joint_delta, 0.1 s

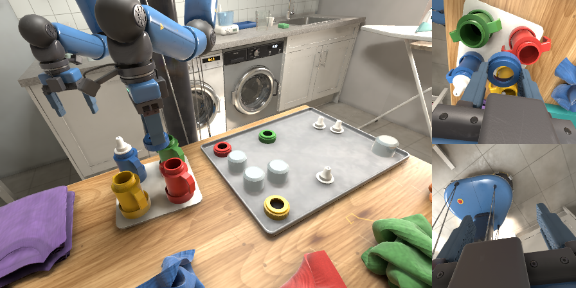R joints 9 -21 133 0 -112 -9, 289 -250 146, 0 0 -100, 0 -100 0, 94. L joints -22 21 91 0 -112 137, 519 39 175, 0 0 -100, 91 42 0, 47. Torso joints 772. Base. Camera 928 167 423, -81 1 -58, 7 100 -7

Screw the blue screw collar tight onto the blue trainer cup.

R501500500500500500500 L442515497500488632490 B500500500
